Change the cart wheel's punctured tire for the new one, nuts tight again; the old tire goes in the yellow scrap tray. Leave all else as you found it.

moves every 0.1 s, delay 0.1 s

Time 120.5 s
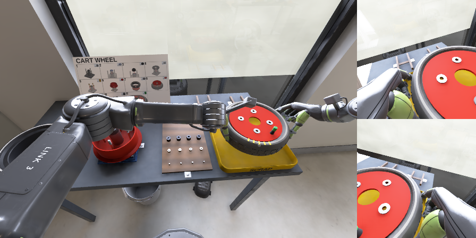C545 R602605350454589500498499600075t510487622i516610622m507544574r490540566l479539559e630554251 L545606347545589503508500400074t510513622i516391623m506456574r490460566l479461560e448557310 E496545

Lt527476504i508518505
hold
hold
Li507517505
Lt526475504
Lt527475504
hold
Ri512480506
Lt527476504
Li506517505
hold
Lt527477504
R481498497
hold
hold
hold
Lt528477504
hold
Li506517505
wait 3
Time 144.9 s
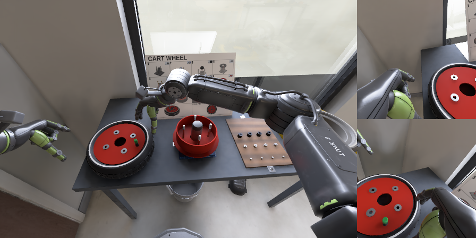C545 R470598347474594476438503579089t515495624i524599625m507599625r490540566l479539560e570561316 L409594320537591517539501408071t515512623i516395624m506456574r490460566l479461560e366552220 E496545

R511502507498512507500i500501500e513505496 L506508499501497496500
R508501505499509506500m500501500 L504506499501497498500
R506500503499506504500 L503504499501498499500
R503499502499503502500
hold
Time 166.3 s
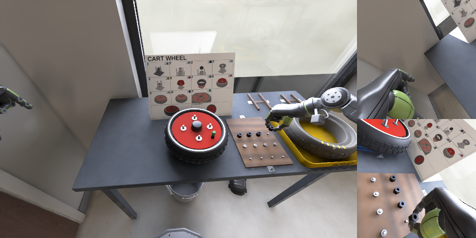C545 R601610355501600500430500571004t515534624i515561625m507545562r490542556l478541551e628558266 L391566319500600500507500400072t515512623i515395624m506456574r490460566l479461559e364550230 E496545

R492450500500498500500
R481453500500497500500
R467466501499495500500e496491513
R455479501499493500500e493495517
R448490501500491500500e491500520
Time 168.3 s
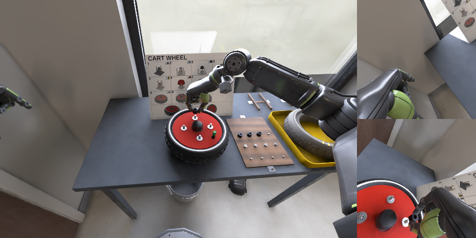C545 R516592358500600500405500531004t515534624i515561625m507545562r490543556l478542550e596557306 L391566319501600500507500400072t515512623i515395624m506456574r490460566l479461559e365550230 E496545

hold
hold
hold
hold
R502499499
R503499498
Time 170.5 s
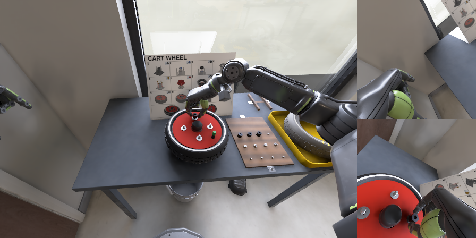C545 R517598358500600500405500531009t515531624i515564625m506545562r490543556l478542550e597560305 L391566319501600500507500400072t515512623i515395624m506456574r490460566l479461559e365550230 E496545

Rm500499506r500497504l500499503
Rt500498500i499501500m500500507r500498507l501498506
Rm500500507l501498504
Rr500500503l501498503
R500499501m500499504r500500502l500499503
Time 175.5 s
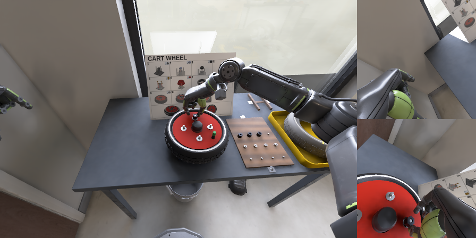C545 R514599357501600500405501531016t511523624i515566625m507543574r490540566l478539559e596560305 L391566319501600500507500400072t516512623i515395624m506456574r490460566l479461559e365550230 E496545

R516499487t505505500
R519500508t501502500e506499496
R513500524e495496504
R498500524e486496510
R486500512e483500511
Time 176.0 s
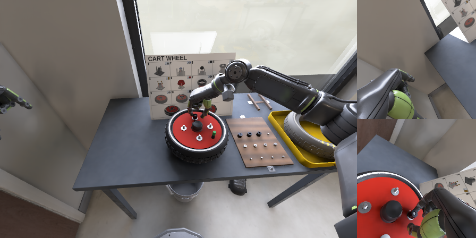C545 R520598360500600500405500531013t515528624i515568626m507543574r490540566l478539559e598559304 L391566319501600500507500400072t515512623i515395624m506456574r490460566l479461559e365549231 E496545

R483498490
R490498474
R504499474
R516499486t505505500
R519500508
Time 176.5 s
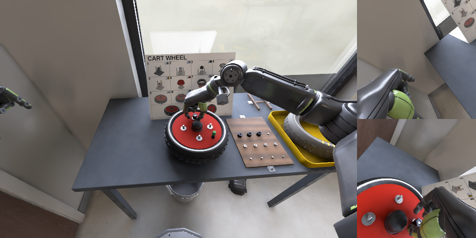C545 R516598354500600500405500531012t514527624i515566625m507543574r490540566l478539559e597559305 L391566319501600500507500400072t515512623i515395624m506456574r490460566l479461559e365550230 E496545

R512500524
R498500524t499500500
R487500512
R484499491
R488498475e504496498
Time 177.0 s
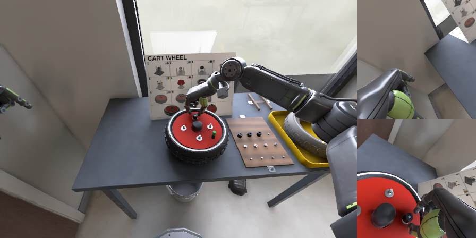C545 R515599361500600499405500531011t514528625i515566625m507543574r490540566l478539559e595560306 L391566319501600500507500400072t516512623i515395624m506456574r490460566l479461559e365550230 E496545

R493498477t503501500
Rt506505499
hold
Rt501501500
hold
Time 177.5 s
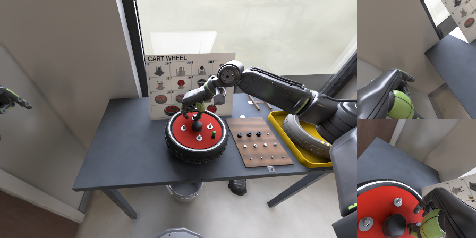C545 R513599355500600500405500531011t516528624i515566625m507543574r490540566l478539559e596559306 L391566319501600500507500400072t515512623i515395624m506456574r490460566l479461559e365550230 E496545

hold
R512499495
R521499495
R521499509
R513499523
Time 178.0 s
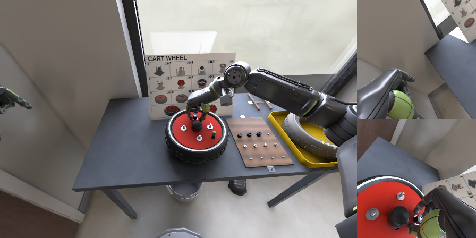C545 R518599354500600500405500531011t516528624i515566625m507543574r490540566l478539559e599559303 L391566319501600500507500400072t516512623i515395624m506456574r490460566l479461559e365550230 E496545

R498500524t499500500
R485500512
R483499491
R490498475e507496496
R504498474t503501500
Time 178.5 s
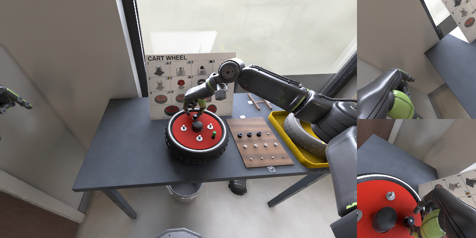C545 R514599357501600500405501531016t510524625i515566625m507543574r490540566l478539559e596559305 L391566319501600500507500400072t516512623i515395624m506456574r490460566l479461559e365550230 E496545

R516498486t506505499
R519500508t502502500
R512500524
R498500524
R486500512
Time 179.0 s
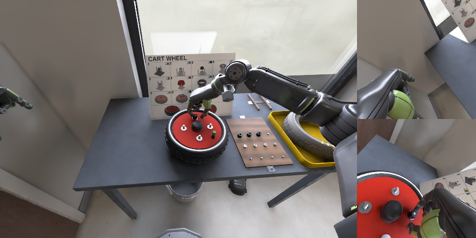C545 R519599361500600500405500531012t515528625i515567626m507543574r490540566l478539559e596560305 L391566319501600500507500400072t516512623i515395624m506456574r490460566l479461559e365550230 E496545

R483499490
R490498474
R504498474
R516499486e517497489
R519500509
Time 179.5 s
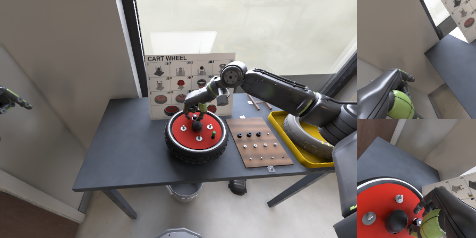C545 R516599354500600500405500531012t515527625i515566625m507543574r490540566l478539559e598560304 L391566319501600500507500400072t516512623i515395624m506456574r490460566l479461559e365550230 E496545

R512500525
R498500524
R486500512
R483499490
R490499474
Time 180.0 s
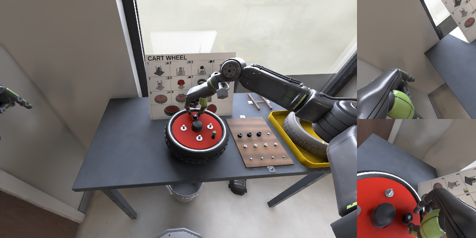C545 R515599360500600500405500531013t512527625i515566625m507543574r490540566l478539559e595559306 L391566319501600500507500400072t516512623i515395624m506456574r490460566l479461559e365550230 E496545

R504499474
R516499486t505505499
R519499509t501501499
R512500524
R498500524e486495510
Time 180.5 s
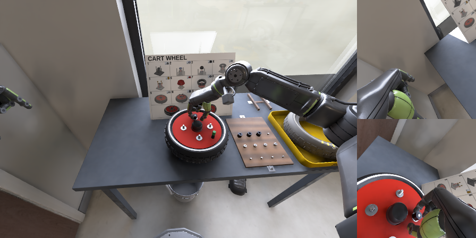C545 R519599359500600500405500530013t516528624i515570626m507543574r490540566l478539559e598560305 L391566319501600500507500400072t516512623i515395624m506456574r490460566l479461559e365550231 E496545

R486500512e485495510
R483498491
R490498474
R505499474
R516499486t505505500
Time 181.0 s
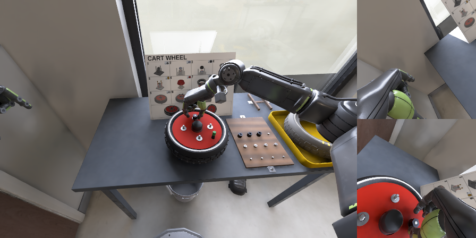C545 R515599354500600500405500531013t514526624i515566625m507543574r490540566l478539559e598559304 L391566319501600500507500400072t516512623i515395624m506456574r490460566l479461559e365550230 E496545

R519499508t501502500
R512500524
R498500524
R486500512
R483499491
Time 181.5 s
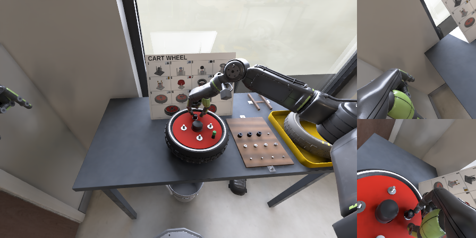C545 R518599361500600500405500531012t515528624i515566625m507543574r490540566l478539559e596559305 L391566319501600500507500400072t516512623i515395624m506456574r490460566l479461559e365550230 E496545

R490499475
R504499474
R516499485500500500500t507505500e517496489
R519499508t502502500
R513499522
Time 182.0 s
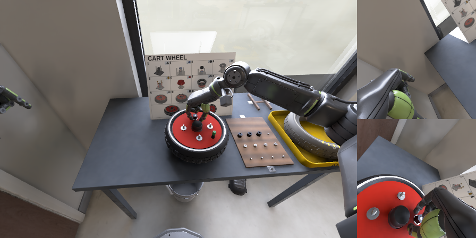C545 R518599355501600501405501531012t515528624i515566625m507543574r490540566l478539559e599558304 L391566319501600500507500400072t516512623i515395624m506456574r490460566l479461559e365550231 E496545

R501500515t499500500
R493500499i500495499
R492499492
hold
hold
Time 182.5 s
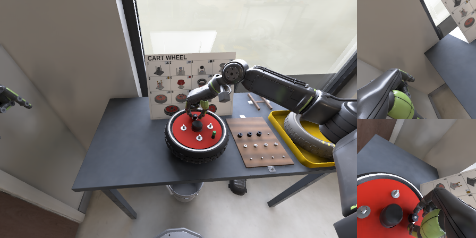C545 R517599358501600500405501531011t515528624i515566625m507543574r490540566l478539559e597558305 L391566319501600500507500400072t516512623i515395624m506456574r490460566l479461559e365550230 E496545

R501500500
R501500500500502500500t500501500
R501500500500511501500t501506499i501495499m500500499r500500499
R501499500500521501500t501500500i499500500m499500500r500499500
R501499499500525501500t501507498i501493498m500500499r500500499l501501500
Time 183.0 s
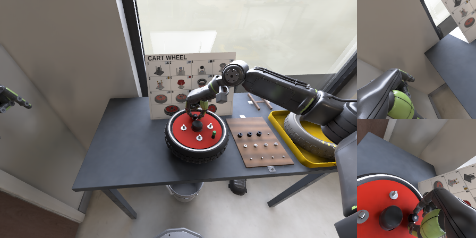C545 R517599358500600500411500546007t515531624i516563625m506543574r490540565l478539559e599558304 L391566319501600500507500400072t516512623i515395624m506456574r490460566l479461559e365550230 E496545

R500499499501524500500t501515495i502485495m500500497r500500497l501501498
R500499499500515500500t502525490i504476490
R500499499500508500500t503525490i504476490m500500497r500500497l501500497
R501499499500513500500t504525490m500500497r500500497
R501499499500523500500m500500497l500500498
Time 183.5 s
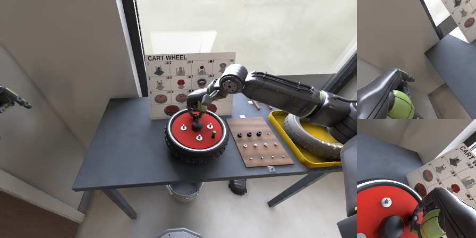C545 R517599358500600500430500571002t515534623i518560624m507543570r490540562l479539556e600556303 L391566319501600500507500400072t516512623i515395624m506456574r490460566l479461559e365550231 E496545

R501499498500531500500m500500497r500500497l500500498e493493505
R500499498500537500500m500500497l500500498
R501499499500539500500t508524490i501477489m500500497r500501497l500501498
R501499500500539500500
R501499500500536500500t511524490m500501498r500501498l500501498
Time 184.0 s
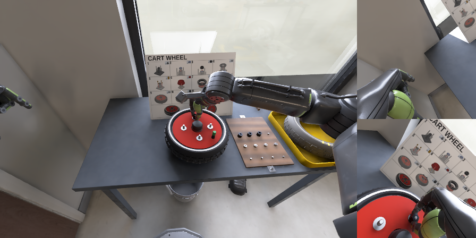C545 R517600358500600500482500598002t511534623i517559624m507543565r490541558l479540553e595555306 L391566319501600500507500400072t516512623i515395624m506456574r490460566l479461559e365550231 E496545

R502498499500532499500t510525489i504478490m500501498r500501498
R502498499500527499500e479498510
R502498499501521500500
R501499499501511500500t510525489m500501499r499502499l500501499
hold
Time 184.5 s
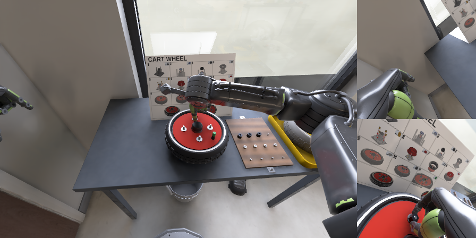C545 R517601358500600501532500595002t512534623i519559624m507545563r490542556l478541551e583556312 L391567319501600500507500400072t516512623i515395624m506456574r490460566l479461559e365550230 E496545

R501498500
hold
R501498500500501500500t511525489
hold
Rt512526489
R501499500500501500500
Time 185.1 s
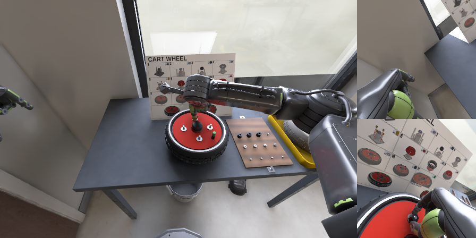C545 R517601358500600500533500595003t513534623i519559624m507545562r490543556l478542551e583556313 L391567319501600500507500400072t516512623i515395624m506456574r490460566l479461559e365550230 E496545

R501498500500507500500
R501498500500515500500t512526489
R501499500500517500500e486498505
R501498500501516500500e486492505
R501498500501510500500t513526488
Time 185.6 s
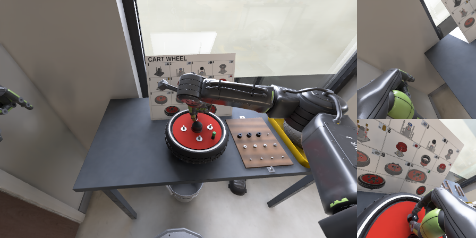C545 R517601358500600500551500586003t514534623i519559624m507545562r490543556l478542551e578556314 L391567319501600500507500400072t516512623i515395624m506456574r490460566l479461559e365550230 E496545

hold
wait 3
Rt511521492i501482492
Rt504507498i500494498
Rt500499500i500501500
Rt500498500i500503500
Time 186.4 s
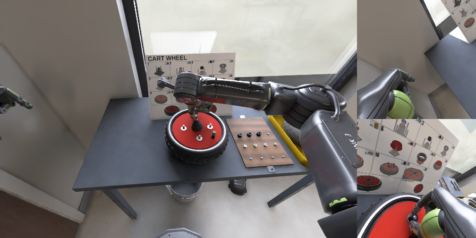C545 R517600358501600500556499583005t514533623i519560624m507545562r490543556l478542551e576554315 L391566319501600500507500400072t516512623i515395624m506456574r490460566l479461559e365550231 E496545

hold
hold
R501497499i500498500
R502487499e500484500 Le499500500
R504477499500499500500t501500499i499499500e504471498
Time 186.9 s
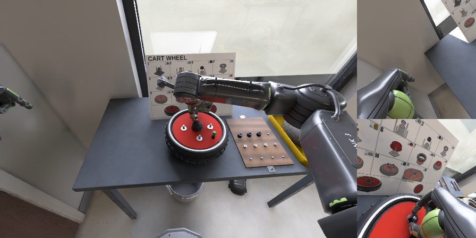C545 R517599358500600500556500583008t514530624i519561624m507545562r490543556l478542551e576551315 L391566319501600500507500400072t516512623i515395624m506456574r490460566l479461559e365550230 E496545

R515478498500493501500t501498499m500500501e520476492
R527486497499486500500t501495501i498505501m500499505r500499502l500499501e535488486
R535493497499483500500i498506501m500499506r500498506l501498505
R536498497500482501500t500496501i498506501m500500506r500498504l500498504
R535500497500482501500i498504500m500500506r500498507l501499506
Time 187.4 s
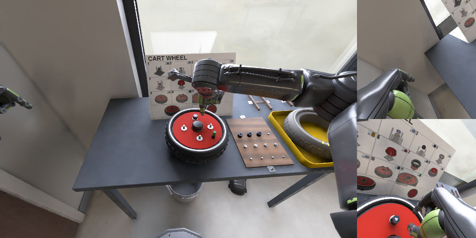C545 R529591357500600500537500593013t515526624i517565625m507544567r490542559l478540554e595545306 L391566319501600500507500400072t516512623i515395624m506456574r490460566l479461559e365550230 E496545

R534499498500482500500t500497500i499504500m500499505
R534499498500482500500m500500502r500500505l501500504
R535499497499482500500t500498500i499503500m500500502r500500502
R536499497499482500500
R535499497500481501500t500498500i499502500
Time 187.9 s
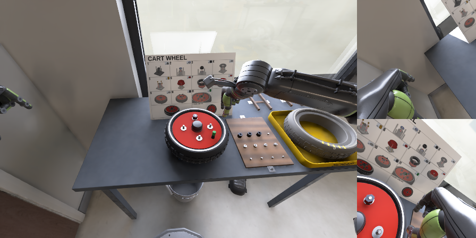C545 R546591356500600500507500600019t515523624i515570625m507544573r490540566l479539559e611547294 L391566319501600500507500400072t516512623i515395624m506456574r490460566l479461559e365550230 E496545

R535500497500481501500i500501500e524501467
R535499498500482500500t500497500i500502500
R535498498500482500500
R535499498500482500500t500498500i500502500
R535500498500482500500
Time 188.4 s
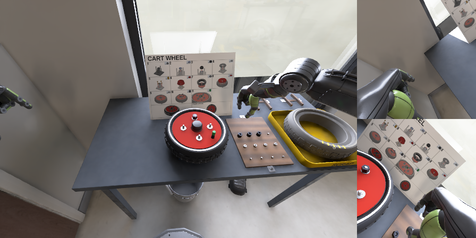C545 R564591355500600499472501596023t515521624i515573625m507544574r490540566l479539559e623549276 L391566319501600500507500400072t516512623i515395624m506456574r490460566l479461559e364550231 E496545

R535500498500481500500t500498500i500502500
R535503498500481500500
R534509498500482500500t500498500i500502500
R529523498500485500500
R523536498500488500500
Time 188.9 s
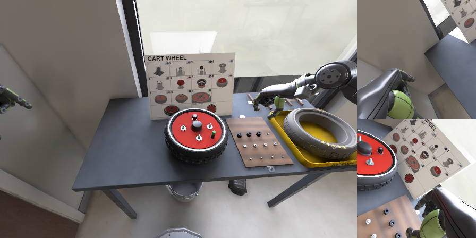C545 R583593354500600499441500581026t514518624i515575625m507544574r490540566l479539559e627551268 L391566319500600500507500400072t516512623i515395624m506456574r490460566l479461559e364550231 E496545

R512541498500493500500
R504540499
R500531499
R499520499
R499509499
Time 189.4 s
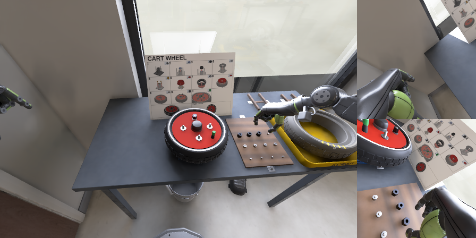C545 R590614354499600499432500574027t514518624i515576625m507544574r490540566l479539559e627556267 L391566319500600500507500400072t516512623i515395624m506456574r490460566l479461559e364550231 E496545

Re500497501
hold
hold
R500503500500499500500
R500505500501498500500t501505500i501495500
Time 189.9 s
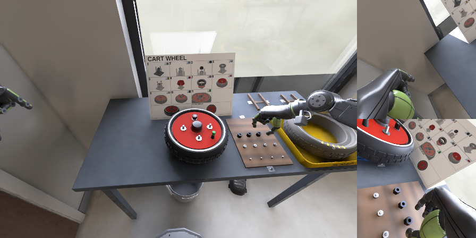C545 R590616354500600499433500574027t514518624i515576625m507544574r490540566l479539559e627556267 L391566319500600500507500400072t516512623i515395624m506456574r490460566l479461559e364550230 E496545

R501506500501498500500i500495500
R501506500500498499500i500495500
R500507500500498499500t500503500i500495500
R500508500t500503500i500495500
R500508500i500495500
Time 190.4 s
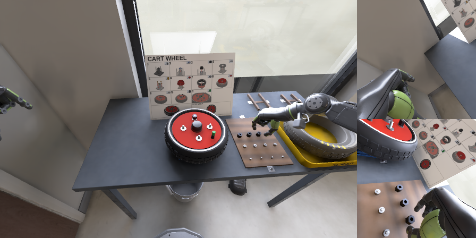C545 R590620354501600500430501571019t515523624i515570625m507544574r490540566l479539559e627557268 L391566319500600500507500400072t516512623i515395624m506456574r490460566l479461559e364550230 E496545

R500507499t500503500
R500504499t500503500
Rt500499500
Rt500503500i500495499m500500499r500500499l500500499
Rt500503500i500495500m499500500r500500501l500499500
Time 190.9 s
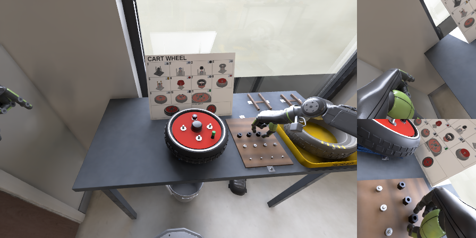C545 R590623354501600500430501571014t515526624i515565625m507544574r490540566l479539559e626558269 L391566319500600500507500400072t516512623i515395624m506456574r490460566l479461559e364550230 E496545

Rt500511500
Ri500497500r500500501
Rt500504500i501496500m500500501
Rt500500499i501495499r500500499
Rt500504498i501491497m500500498r500500497l501501498
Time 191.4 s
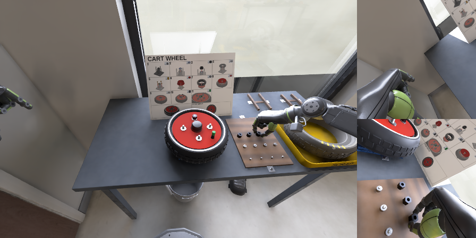C545 R590623354501600500430500571005t515532625i516561626m506544574r490540566l478539559e626558269 L391566319500600500507500400072t516512623i515395624m506456574r490460566l479461559e364550231 E496545

Rt501510497i501488496m500500497
Rt501511497i501491497m500500497r500500497l501501497
Rt501512496i501491497m500500497r500500497
Rm500500497r500500497l501500498
Rm500500497r500500497l500500498
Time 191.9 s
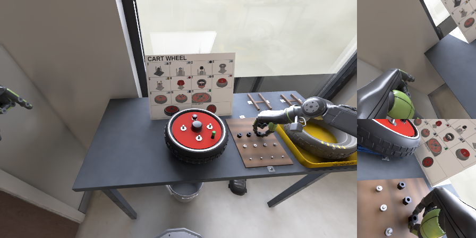C545 R590623354501600500430501571004t515532624i516559625m506544570r490540562l479540556e626558269 L391566319500600500507500400072t516512623i515395624m506456574r490460566l479461559e364550230 E496545

Ri502490497m500500497r500500497l500500498
hold
Rm500500497r500501497l500501498
R499499500
Ri501489496m500500497l500501498
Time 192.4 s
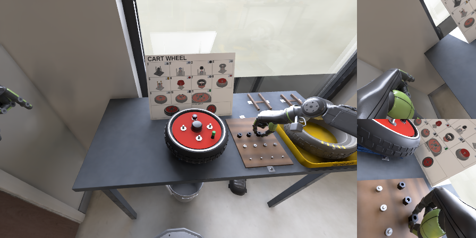C545 R590623354501600500430501571004t515533624i516560625m506544566r490541558l478541553e626558269 L391566319500600500507500400072t516512623i515395624m506456574r490460566l479461559e364550230 E496545

hold
Rt502510497m500501498r500501499l500501499
hold
R500496499
R501489499m500500499r499501499
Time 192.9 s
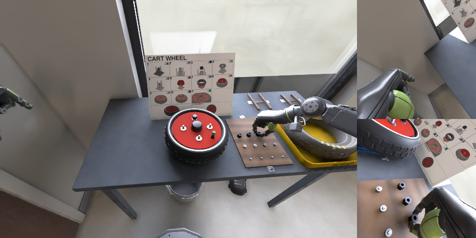C545 R590623354501600500430501571005t516532624i516559625m506545563r490542557l478542551e626558269 L391566319500600500507500400072t516512623i515395624m506456574r490460566l479461559e364550230 E496545

R501481499
R501475499
R500467499
R500457500
R495452498500499500500
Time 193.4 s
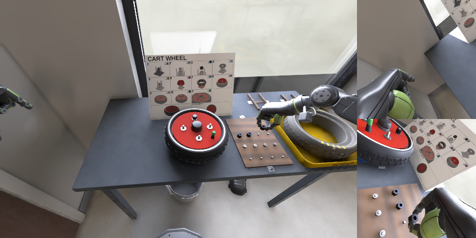C545 R590607354501600500430500571005t516532624i516559625m506545563r489542556l478542551e627554267 L391566319500600500507500400072t516512623i515395624m506456574r490460566l479461559e364550230 E496545

R486451495
R473460491500498500500
R460475487500496500500e498492505 Le500501500
R452488485500496500500e497493507
R449495484500496500500
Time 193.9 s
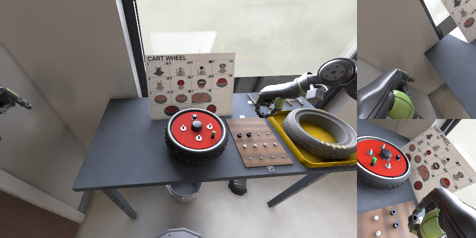C545 R576590350501600501427500568005t516532624i516559625m506545563r489542556l478542551e627551268 L391566319500600500507500400072t516512623i515395624m506456574r490460566l479461559e364550231 E496545

R448499483500496501500
R449500483500496501500
R449499482499496501500
R449499483500496500500
R449499483500496500500e484494526
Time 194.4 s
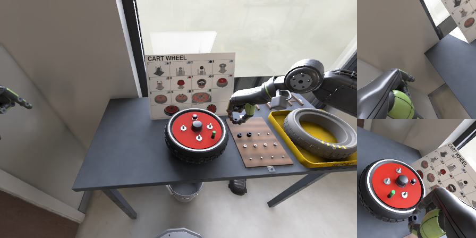C545 R548589341500600500422500563005t516532624i516559625m506545563r489542556l478542551e623550276 L391566319500600500507500400072t516512623i515395624m506456574r490460566l479461559e364550231 E496545

R449499483500496501500e482493527
R452499484500496501500e479495528
R456500485500496501500e479495526
R467503488e482497520
R482509493500499500500
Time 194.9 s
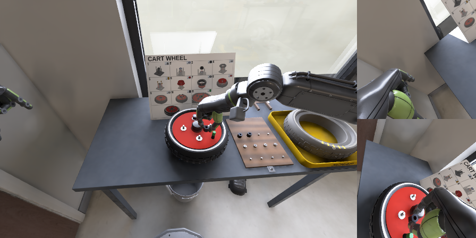C545 R521590333500600500417500557005t516532624i516559625m506545563r489542556l478542551e613547291 L391566319501600500507500400072t516512623i515395624m506456574r490460566l479461559e365550230 E496545

R494510497
hold
hold
hold
R501499499
hold
